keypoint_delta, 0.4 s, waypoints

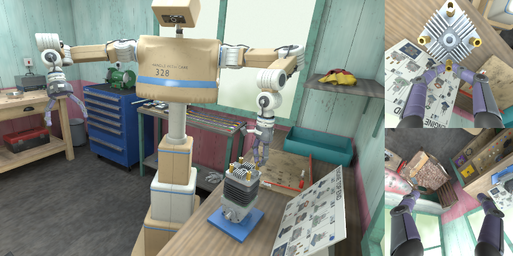R -475 307 826, 30 89 -34, 94 -22 25, 120, tips 0 -68 146, 0 68 147. L 273 406 733, 0 100 -3, -15 3 99, 8, tips 0 13 146, 0 -12 147. Base. Camera 1519, 2 36 93, 100 -6 0

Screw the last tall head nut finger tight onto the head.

R500500500t500500500i500500500 L500506498502499496499500512t500481491i500528485 B500500500
